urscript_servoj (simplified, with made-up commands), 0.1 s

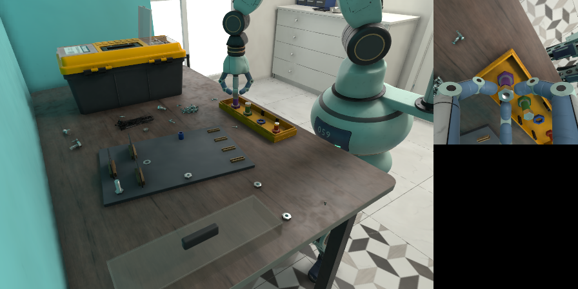R joints 44 16 126 12 32 -166, 246 -270 55, -3 -2 -100, -38 93 0, 29, tips 0 -23 133, 19 11 132, -20 12 133. Torso joints 161. Base. Camera 835 505 453, -46 -71 -53, -83 55 -1
servoj([0.7678, 0.2731, 2.1937, 0.2011, 0.5516, -2.8889])
rq_move(202)
set_thumb([0.000, -0.023, 0.133])
set_index([0.019, 0.011, 0.132])
set_middle([-0.020, 0.012, 0.133])
set_torso([0.161])
set_base([0.000, 0.000, 0.0000])

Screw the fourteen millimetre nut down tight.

servoj([0.7677, 0.2746, 2.1913, 0.2013, 0.5554, -2.9306])
rq_move(203)
set_middle([-0.020, 0.011, 0.132])
